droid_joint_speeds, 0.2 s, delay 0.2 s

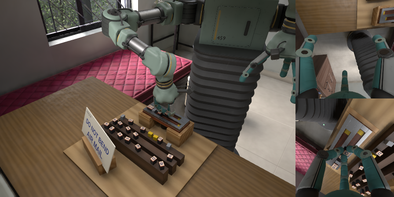R joints 92 44 -106 108 -107 93 -125, 417 -202 128, -23 8 -97, 90 -35 -24, 11, tips 0 -12 147, 13 6 149, -12 5 148. L joints 115 29 -97 102 -103 111 -54, 462 110 344, 0 0 -100, 0 -100 0, 142, tips 0 82 147, 71 -41 147, -71 -41 147. Torso joints 404. Base. Camera 1075 -83 659, -78 -24 -58, -30 95 0

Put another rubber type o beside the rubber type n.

[-0.05, -0.01, -0.01, -0.06, 0.00, -0.04, -0.05, 1.00, 0.000, 0.000, 0.000, 0.000, 0.000, 0.000, 0.000, 0.000, 0.000, 0.00, 0.00, 0.00, 0.00, 0.00, 0.00, 0.00, 0.00, 0.000, 0.000, 0.000, 0.000, 0.000, 0.000, 0.000, 0.000, 0.000, 0.000, 0.000, 0.000, 0.00]
